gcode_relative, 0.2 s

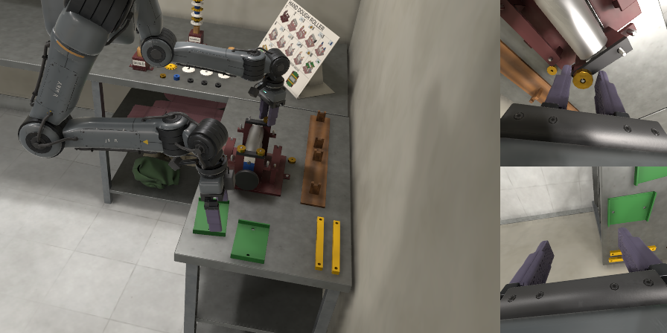R 283 -321 252, 17 -4 -98, 21 98 0, 94. L 485 211 163, 0 0 -100, -46 89 0, 36. Base. Camera 177 -1174 1084, 15 77 -62, 99 -11 10

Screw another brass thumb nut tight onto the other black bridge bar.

T2 G91 G1 X0.6 Y-0.4 Z0.6 A0.1 B0.0 C24.3 S36.0
